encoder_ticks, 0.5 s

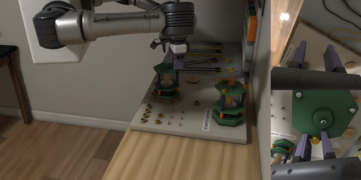R joints 93 4 -110 95 91 -70 -100, 443 75 187, 0 0 -100, -19 98 0, 25. L joints 65 68 -84 116 75 -79 -34, 424 352 153, 0 0 -100, 99 12 0, 42. Torso joints 534. Base. Camera 339 -1117 728, -6 87 -48, 100 4 -6
3105,2093,796,3133,3087,1251,908,25,2791,2827,1096,3371,2896,1146,1656,42,534,0,0,2048

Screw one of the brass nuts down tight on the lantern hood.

3098,2095,802,3133,3081,1246,221,12,2790,2827,1096,3370,2895,1147,1656,42,535,0,0,2048
